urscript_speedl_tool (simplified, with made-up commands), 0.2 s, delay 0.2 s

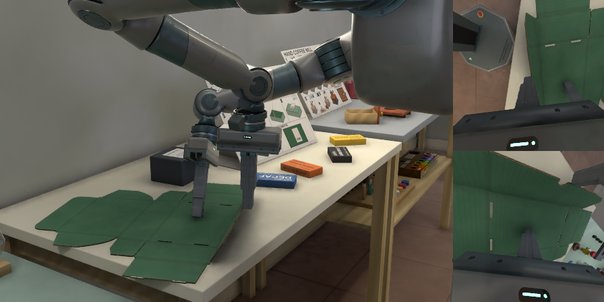R -75 483 1187, -11 90 -42, -19 -44 -88, 0. L 40 426 1100, -3 100 1, -97 -3 22, 0. Base. Camera 1278, 0 27 96, 100 2 0

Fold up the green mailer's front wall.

right: speedl(in_tool([-0.002, -0.001, 0.001, 0.00, 0.00, 0.00]), a=5)
right: rq_move(255)
left: speedl(in_tool([-0.003, 0.109, 0.041, 0.00, 0.00, 0.00]), a=5)
left: rq_move(255)
set_base([0.000, 0.000, 0.00])
